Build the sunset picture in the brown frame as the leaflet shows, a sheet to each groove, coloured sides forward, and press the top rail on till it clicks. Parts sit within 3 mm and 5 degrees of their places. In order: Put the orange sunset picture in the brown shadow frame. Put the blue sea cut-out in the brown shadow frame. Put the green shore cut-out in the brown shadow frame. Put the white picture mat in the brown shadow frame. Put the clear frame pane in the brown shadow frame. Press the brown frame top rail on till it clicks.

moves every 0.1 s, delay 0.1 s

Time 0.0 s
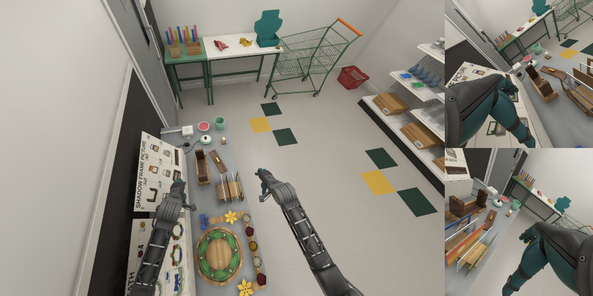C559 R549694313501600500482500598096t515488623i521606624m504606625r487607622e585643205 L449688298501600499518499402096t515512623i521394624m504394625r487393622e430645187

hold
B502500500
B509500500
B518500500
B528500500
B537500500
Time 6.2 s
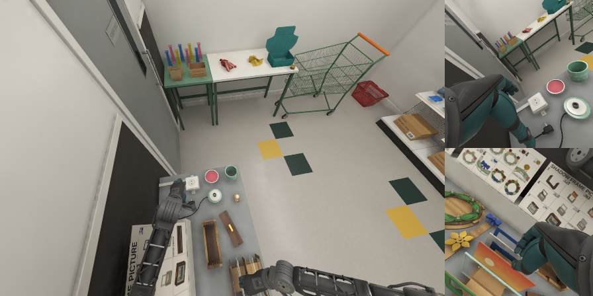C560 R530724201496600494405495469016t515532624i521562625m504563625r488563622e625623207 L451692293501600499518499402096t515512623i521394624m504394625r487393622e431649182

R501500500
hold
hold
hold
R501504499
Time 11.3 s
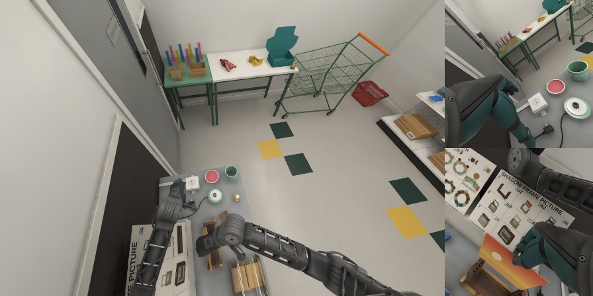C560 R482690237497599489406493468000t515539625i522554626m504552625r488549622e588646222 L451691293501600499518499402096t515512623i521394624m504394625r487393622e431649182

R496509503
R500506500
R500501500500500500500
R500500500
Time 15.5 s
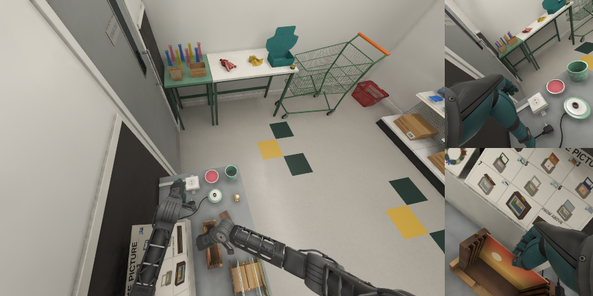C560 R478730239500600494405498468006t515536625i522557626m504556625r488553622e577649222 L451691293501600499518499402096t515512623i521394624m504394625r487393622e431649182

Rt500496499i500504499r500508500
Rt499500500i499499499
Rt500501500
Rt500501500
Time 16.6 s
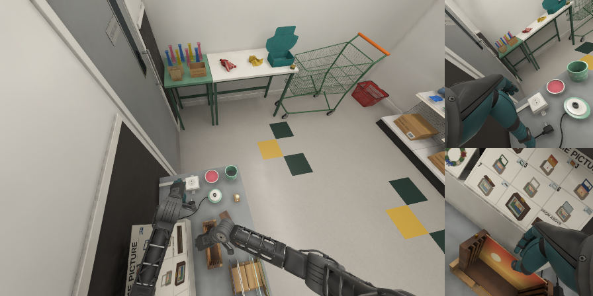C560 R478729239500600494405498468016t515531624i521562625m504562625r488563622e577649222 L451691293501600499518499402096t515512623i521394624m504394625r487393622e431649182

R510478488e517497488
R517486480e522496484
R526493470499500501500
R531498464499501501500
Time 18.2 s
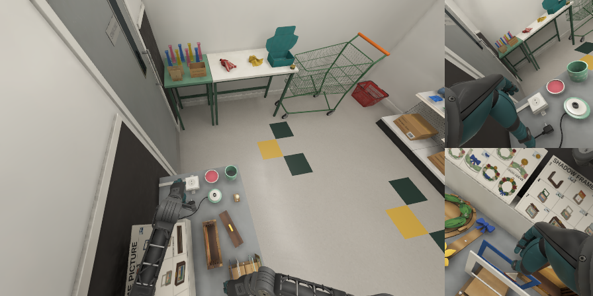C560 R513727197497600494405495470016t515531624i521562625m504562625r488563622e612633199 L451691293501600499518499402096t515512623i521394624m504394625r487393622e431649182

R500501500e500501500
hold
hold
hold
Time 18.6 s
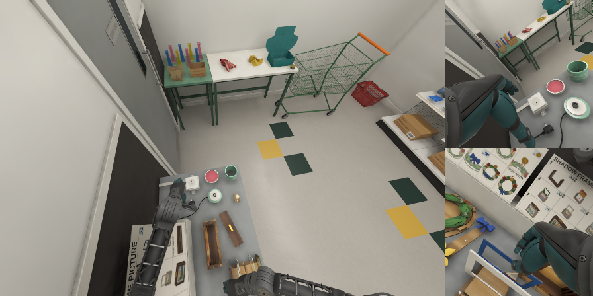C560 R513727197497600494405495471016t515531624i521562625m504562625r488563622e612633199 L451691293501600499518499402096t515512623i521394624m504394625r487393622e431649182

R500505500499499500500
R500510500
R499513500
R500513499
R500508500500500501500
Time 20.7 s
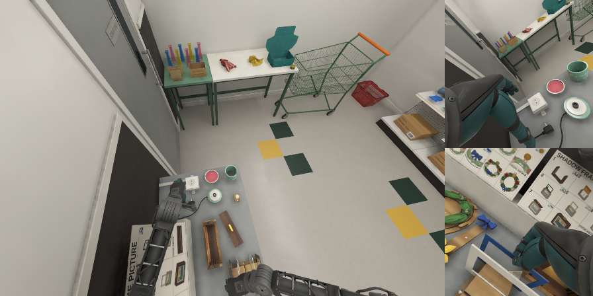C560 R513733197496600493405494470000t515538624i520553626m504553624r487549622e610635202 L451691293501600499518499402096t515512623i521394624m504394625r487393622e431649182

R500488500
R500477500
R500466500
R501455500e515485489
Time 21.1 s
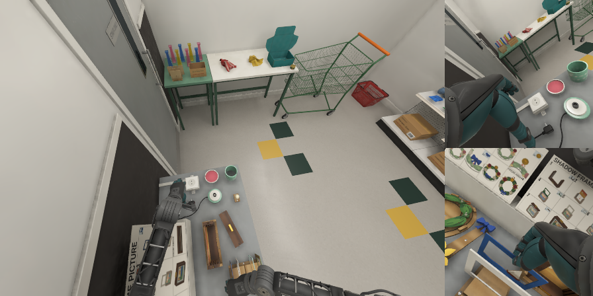C560 R513726197496600493405494470000t516539624i521553625m504553624r488549622e612634201 L451691293501600499518499402096t515512623i521394624m504394625r487393622e431649182

R500447501e516483488
R500444501
R500444502
R497451505
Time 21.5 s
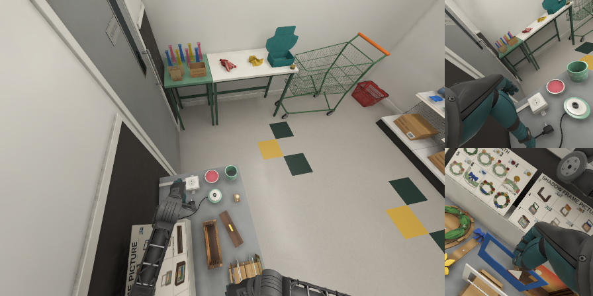C560 R513705197496600493405494470000t516539624i521553625m504553624r488548622e618627197 L451691293501600499518499402096t515512623i521394624m504394625r487393622e431649182

R492460511
R483474521499500499500
R476486531
R469494541498500500500
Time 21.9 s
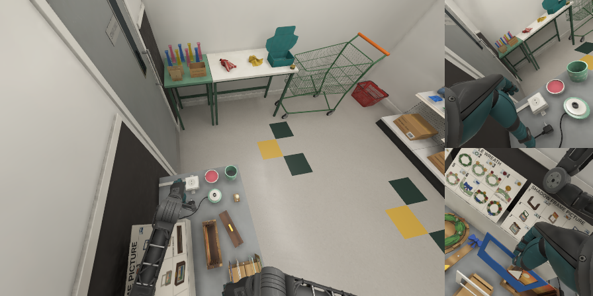C560 R509691203497600492405494470000t516539624i521553625m504553624r488548622e619627197 L451692293501600499518499402096t515512623i521394624m504394625r487393622e431649182

R467498545e463531522
R465500547498499500500e459530525
R464501546e458527527
R465500546499499500500e459522530
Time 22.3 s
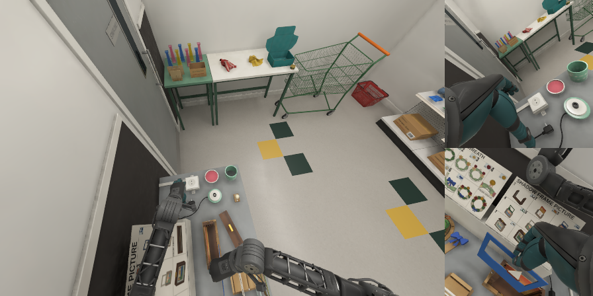C560 R495690221497599489405494469000t516539624i521553625m504553624r488548622e605639206 L451691293501600499518499402096t515512623i521394624m504394625r487393622e431649182

R467500544499500500500e460517529
R472503537499500500500e466512525
R478506529499500500500
R488510517
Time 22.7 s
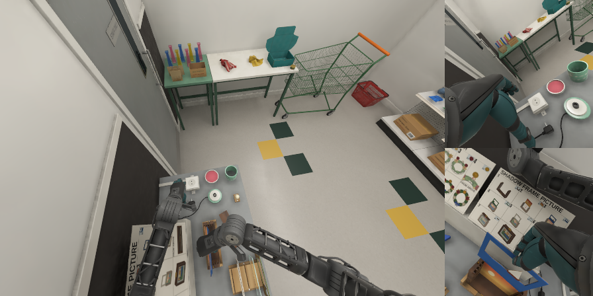C560 R483691237497599488405493469000t516539624i521553625m504553624r488548622e589646217 L451692293501600499518499402096t515512623i521394624m504394625r487393622e431649182

R494510508t499508497
R499508501
hold
hold
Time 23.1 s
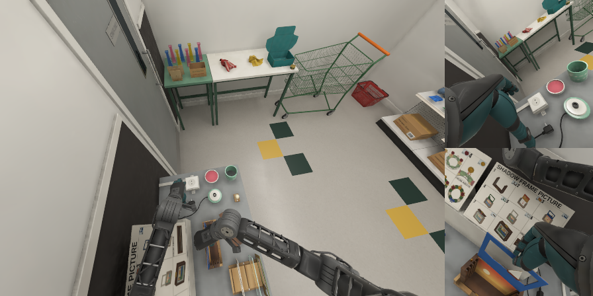C560 R480694241497599488405493469000t515539624i521553625m504553624r488548622e585647221 L451691293501600499518499402096t515512623i521394624m504394625r487393622e431649182

R500500500
hold
hold
R499501500500498499500
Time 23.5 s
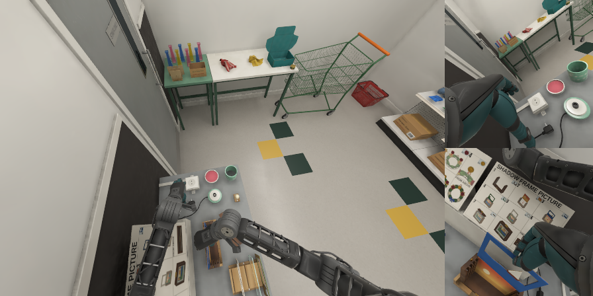C560 R480695241497599488405493469000t515539624i521553625m504553624r488548622e585647220 L451691293501600499518499402096t515512623i521394624m504394625r487393622e431649182

R498503500500497497500
R498505501500497498500
R499505501
R500506502
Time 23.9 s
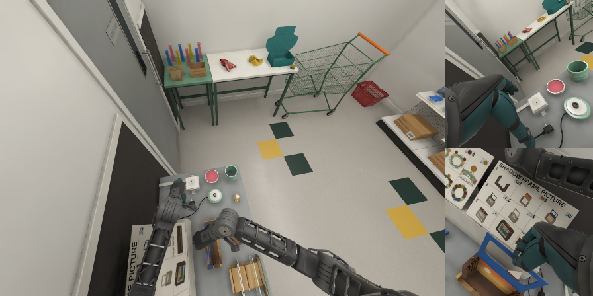C560 R480696241500599488406495466000t515539624i521553625m504553624r488548622e583648222 L451691293501600499518499402096t515512623i521394624m504394625r487393622e431649182

R499507502
R500508500502500500500
R500507497504500500500
R501505496
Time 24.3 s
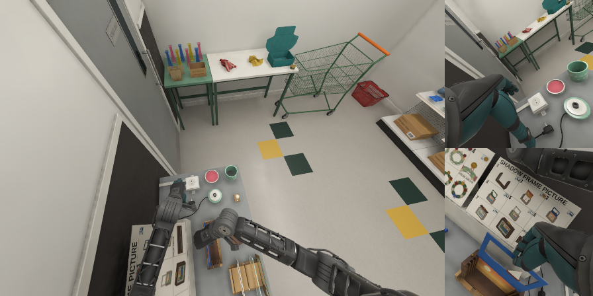C560 R480699241500599489406496466000t515539624i521553625m504553624r488548622e583648222 L451691293501600499518499402096t515512623i521394624m504394625r487393622e431649182

R501503497502500500500
hold
hold
hold
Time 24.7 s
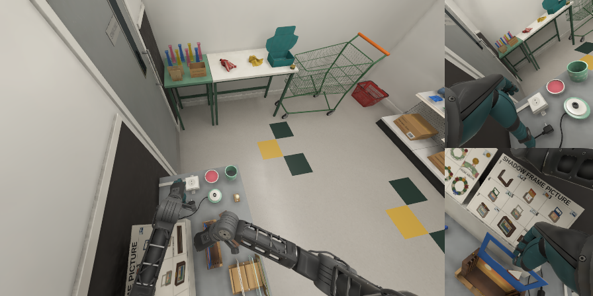C560 R480700240500600492406497466000t515539624i521553625m504553624r488548622e584648221 L451691293501600499518499402096t515512623i521394624m504394625r487393622e431649182

R500505499501500501500
R500510498
R501520497502500500500
R500528498
R500537498
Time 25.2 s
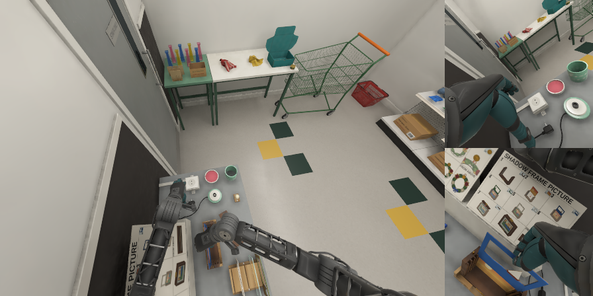C560 R480704240499600493406497466000t515539624i521553625m504553624r488548622e584648220 L451691293501600499518499402096t515512623i521394624m504394625r487393622e431649182

R500541499
R500539499
R500533499
R500524500e492502497
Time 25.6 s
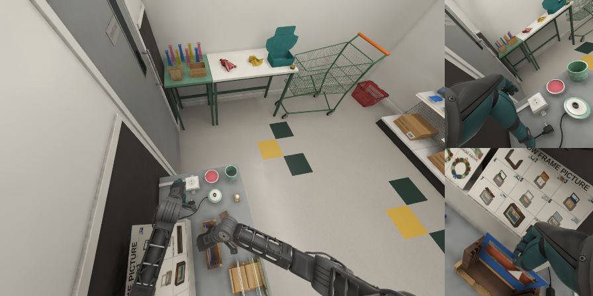C560 R480720239499600494406497466000t515538624i521553625m504553624r488548622e581648220 L451691293501600499518499402096t515512623i521394624m504394625r487393622e431649182

R500515500t500506498i500496499
Rt500502500i500499500r500499500
R500502500t500499500i500501500m500501500r500501500
Rt500497500i500503500m500504500r500504500
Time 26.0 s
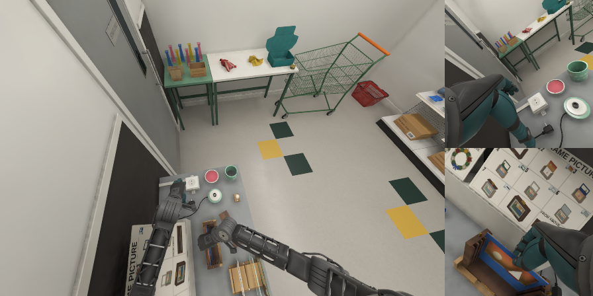C560 R481727239499600494406497466001t515538624i521554626m504553624r488548622e579649219 L451691293501600499518499402096t515512623i521394624m504394625r487393622e431649182

Rt500495499i500505499m500506500r500504499
Rt500494500i500508500m500507501r500514500
Rt500496500i500506500
Rm500503501r500508500
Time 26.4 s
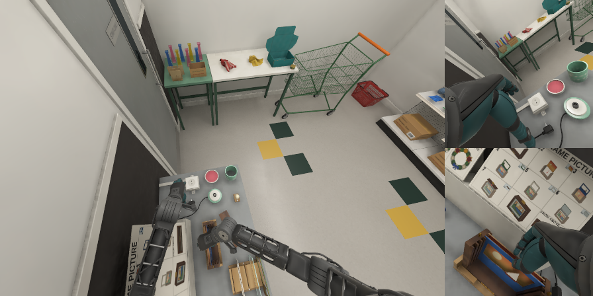C560 R480727239499600494406497466009t515534624i521557625m504558624r488552622e579649219 L451691293501600499518499402096t515512623i521394624m504394625r487393622e431649182

hold
hold
R500495500
R502489499
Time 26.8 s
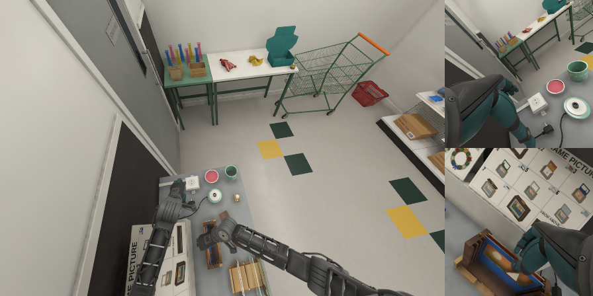C560 R480727239499600494406497466016t515531624i521562625m504562625r488563622e579649219 L451691293501600499518499402096t515512623i521394624m504394625r487393622e431649182

R508483496
R517482492500501500500
R529487486
R540495480
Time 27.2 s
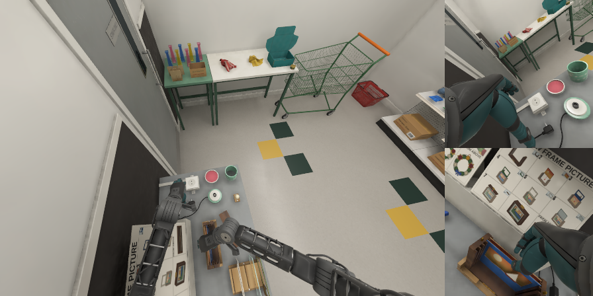C560 R483721238499600494406497466016t515531624i521562625m504562625r488563622e584648218 L451691293501600499518499402096t515512623i521394624m504394625r487393622e431649182

R548500476499501500500
R551501475499501501500
R552501474
R552501473
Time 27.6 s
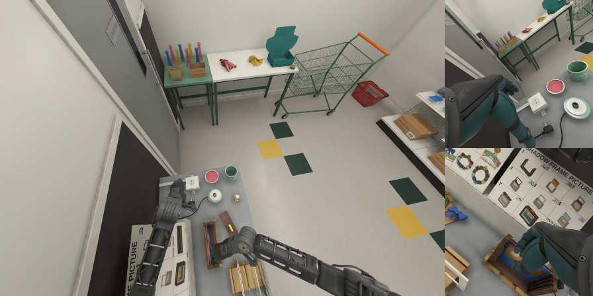C560 R501719229498600494406496467016t515531624i521562625m504562625r488563622e601641212 L451691293501600499518499402096t515512623i521394624m504394625r487393622e431649182

R552501474500501500500e543469487
R553501474499501501500e541466490
R553501474499501501500
R552501474
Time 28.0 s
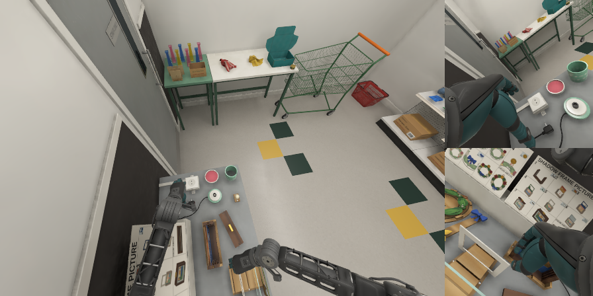C560 R522719218497600493405495468016t515531624i521562625m504562625r488563622e619629207 L451691293501600499518499402096t515512623i521394624m504394625r487393622e431649182

R551501475500501500500
R549504475499501500500
R540511480
R528519486
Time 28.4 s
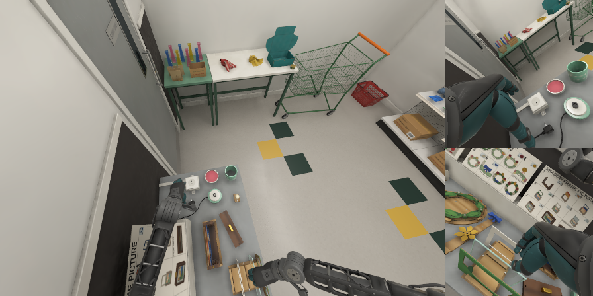C560 R540719209497600493405495469016t515531624i521562625m504562625r488563622e632614208 L451691293501600499518499402096t515512623i521394624m504394625r487393622e431649182

R514519493
R506515497
R500508499
R500503500500501500500
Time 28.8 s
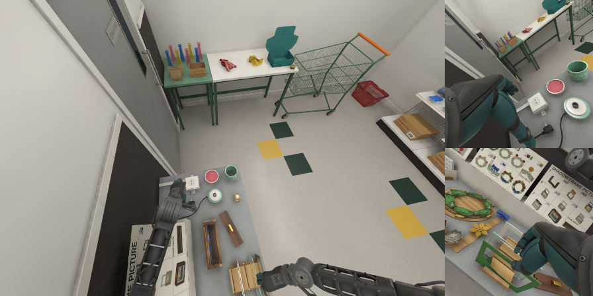C560 R551726204496600493405494469016t515531624i521562625m504562625r488563622e633613209 L451691293501600499518499402096t515512623i521394624m504394625r487393622e431649182

hold
R501500500500500500500
hold
hold
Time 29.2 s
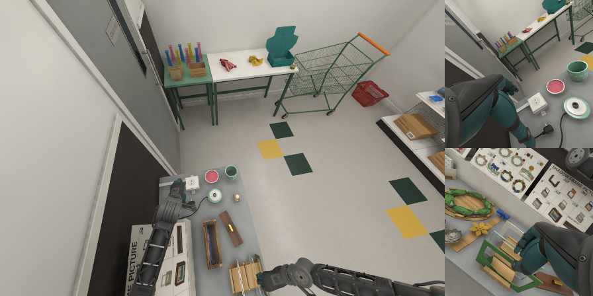C560 R551727203496600493405494470016t515531624i521562625m504562625r488563622e632614209 L451691293501600499518499402096t515512623i521394624m504394625r487393622e431649182

hold
R499505501
R498511501
R498514501
R499513500
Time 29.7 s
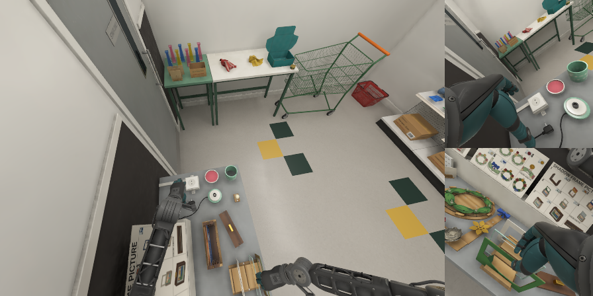C560 R550730204496600493405494470016t515531624i521562625m504562625r488563622e631615209 L451691293501600499518499402096t515512623i521394624m504394625r487393622e431649182

R500508500
hold
hold
Rt500504500i500495500m500495500r500495500
hold
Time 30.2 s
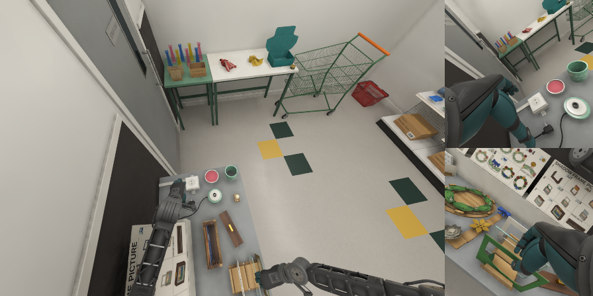C560 R550733204496600492405494470016t515531624i521562625m504562625r488563622e630617209 L451691293501600499518499402096t515512623i521394624m504394625r487393622e431649182

Rt500504500i500494500m500495500r500495500
Rt500504500i500494500m500495500r500495500
Ri500494500m500495500r500495500
Rt499504500i500495500m500495500r500494500
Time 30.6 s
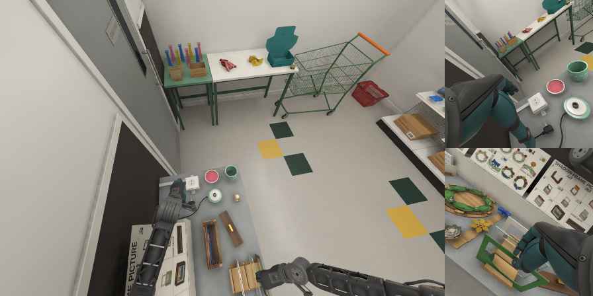C560 R550733204496600492405494470005t516536624i521555626m504556625r488556622e630617209 L451691293501600499518499402096t515512623i521394624m504394625r487393622e431649182

Rt499500500i500498499m500499500r500494500
Rt500504498i499496498m500500499r500495500
Rt501508497i499494497m501499499
Rt501511497i500498498
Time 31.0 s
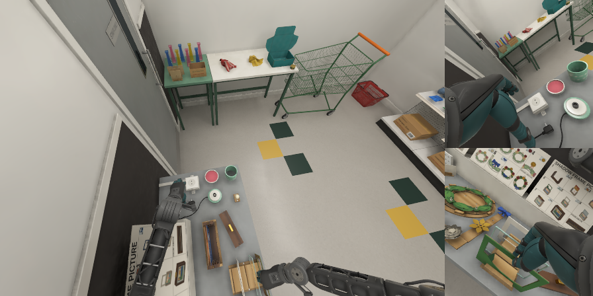C560 R550733204496600492405494470001t515536625i521551626m504552625r488549622e630617209 L451691293501600499518499402096t515512623i521394624m504394625r487393622e431649182

R500500500t501512497i500497499m500498500r500499500
Rt501510497
R500497500
R500493500r500498499
R500484500
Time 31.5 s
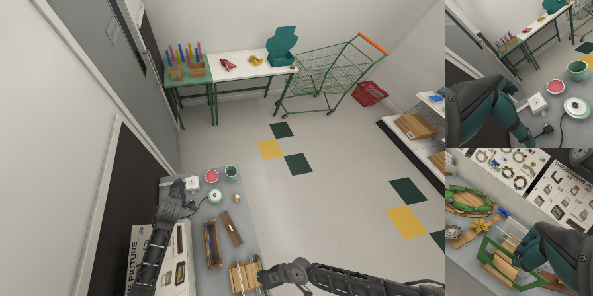C560 R550732204496600492405494470000t515537624i521551626m504551625r488548622e630617209 L451691293501600499518499402096t515512623i521394624m504394625r487393622e431649182

R501473500
R501460500
R501451501
R500445500
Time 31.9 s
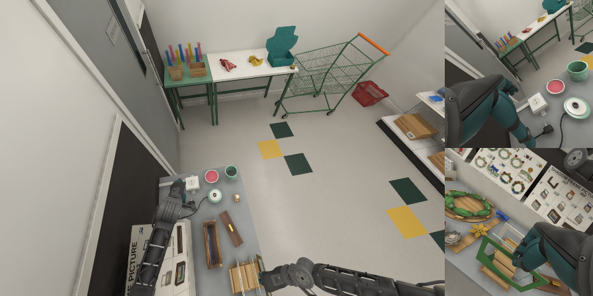C560 R550722204496600493405494470000t515536624i521551626m504550625r487548622e634611210 L451691293501600499518499402096t515512623i521394624m504394625r487393622e431649182

R500443500e518461508
R497447501
R492455504
R483467510
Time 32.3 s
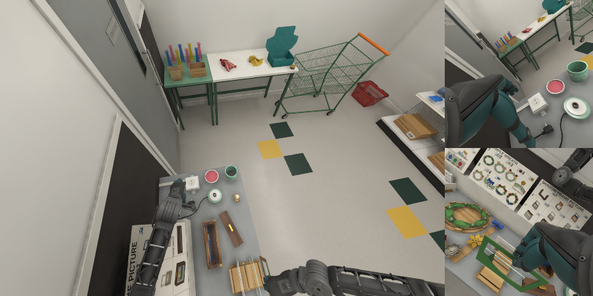C560 R550700204496600492405494470000t515536624i521551626m504550625r487548622e641596213 L451691293501600499518499402096t515512623i521394624m504394625r487393622e431649182

R472479516
R461490521499500500500
R453497526
R450500527499499500500
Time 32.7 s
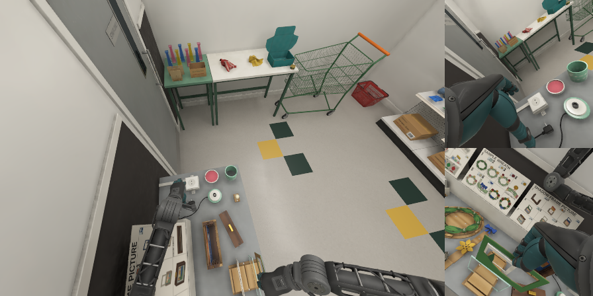C560 R540690210496600492405494470000t515536624i521551626m504550625r487548622e640599212 L451691293501600499518499402096t515512623i521394624m504394625r487393622e431649182

R449500528499499500500
R449500528
R449500528499500500500
R449500528498500500500
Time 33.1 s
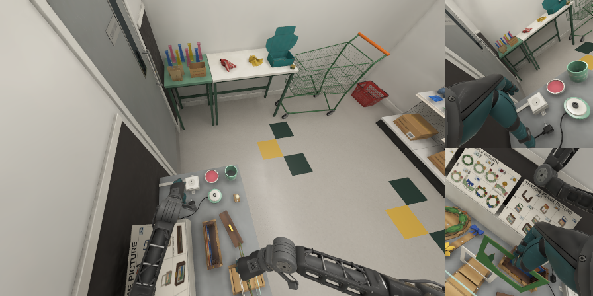C560 R519690221497600491405494469000t515536624i521551626m504550625r487548622e625623209 L451691293501600499518499402096t515512623i521394624m504394625r487393622e431649182

R450499528
R450499527499500500500e448534515
R451500526499500500500
R455502524
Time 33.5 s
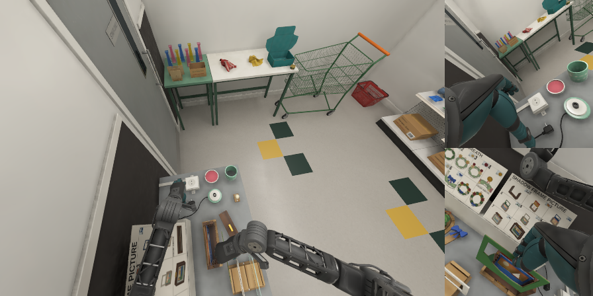C560 R499691232497599489405494469000t515537624i521551626m504550625r487548622e605640214 L451691293501600499518499402096t515512623i521394624m504394625r487393622e431649182

R464504521
R476507514
R487510507
R495509503
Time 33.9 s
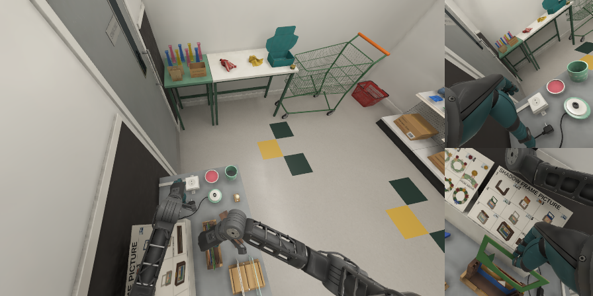C560 R485692240497599488405493469000t515537624i521551626m504550625r487548622e589646221 L451691293501600499518499402096t515512623i521394624m504394625r487393622e431649182

R499505500
hold
hold
hold
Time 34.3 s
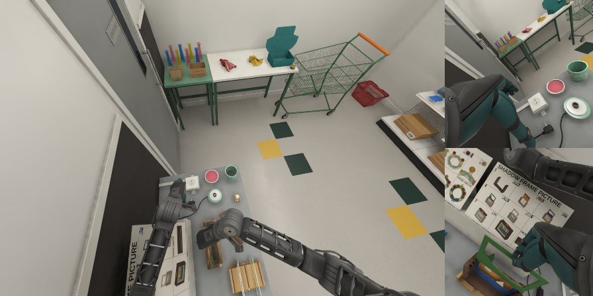C560 R483695241497599488405493469000t515537624i521551626m504550625r487548622e587647221 L451691293501600499518499402096t515512623i521394624m504394625r487393622e431649182

hold
R499501500498500500500
R499502500497501499500
R498502500
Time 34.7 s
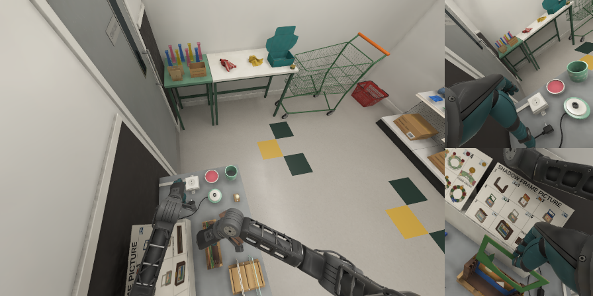C560 R483695241497599486405493470000t515537624i521551626m504550625r487548622e587647221 L451691293501600499518499402096t515512623i521394624m504394625r487393622e431649182

R499502500499501498500
R499503500499501499500
R500504500
R500506501
